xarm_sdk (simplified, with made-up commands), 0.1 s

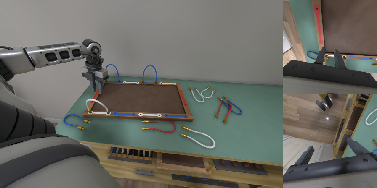R 300 -290 1054, 0 0 -100, 56 83 0, 110. L 326 487 948, -16 3 -99, 32 -94 -9, 29. Base. Head 35 41. Camera 108 49 1301, 61 44 -66, 58 -81 0
right.set_servo_cartesian([299.9, -290.1, 1054.2, -180.0, 0.0, 145.6])
right.set_gripper_position(850)
left.set_servo_cartesian([326.0, 487.0, 948.2, -175.1, 8.0, 19.7])
left.set_gripper_position(220)
base.move(0.0, 0.0, 0.0)
head.move(35.5, 41.4)

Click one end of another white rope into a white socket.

right.set_servo_cartesian([300.0, -290.1, 1054.2, -180.0, 0.0, 145.6])
left.set_servo_cartesian([362.3, 491.7, 966.6, -174.7, -1.0, 21.0])
